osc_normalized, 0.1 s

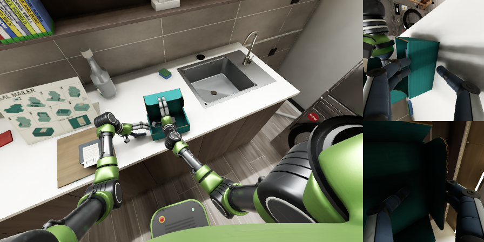R 663 -55 1098, 89 4 45, -45 -2 89, 55, tips 0 -36 145, 12 36 147, -12 36 147. L 584 69 963, 1 -88 -48, 0 48 -88, 53, tips 0 36 145, 12 -34 147, -12 -34 147. Base. Camera 98 -18 1743, 53 -14 -83, -26 -97 0

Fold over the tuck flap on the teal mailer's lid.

[0.013, 0.002, -0.064, 0.004, 0.151, 0.004, 0.37, 0.000, 0.010, 0.000, 0.000, 0.000, 0.000, 0.000, 0.000, 0.000, 0.000, 0.000, 0.000, 0.000, 0.000, 0.000, 0.40, 0.000, 0.000, 0.000, 0.000, 0.000, 0.000, 0.000, 0.000, 0.000, 0.000, 0.000, 0.000]
